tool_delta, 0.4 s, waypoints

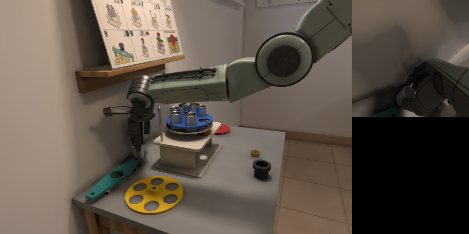R -155 344 737, -7 99 8, -19 -10 98, 27, tips 19 33 148, 31 80 150, 7 79 150, -13 48 74. Camera 397, -2 32 95, 100 6 0

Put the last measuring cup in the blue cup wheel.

R500498481499500499485t502517495i499490498m500491497r500502495
